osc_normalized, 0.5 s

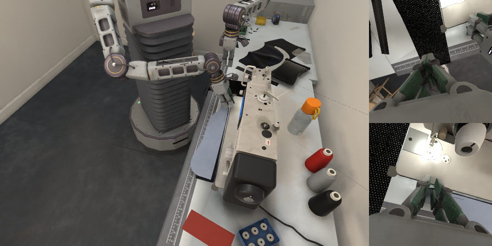R 578 124 786, 34 33 -88, 71 -70 1, 12. L 425 206 897, 3 3 -100, 70 -71 0, 0. Camera 1103 -406 1490, -56 30 -77, 47 88 0

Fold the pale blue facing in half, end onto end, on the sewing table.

[0.027, -0.029, -0.002, 0.004, -0.001, 0.003, 0.99, 0.000, 0.000, 0.000, 0.000, 0.000, 0.000, 1.00]
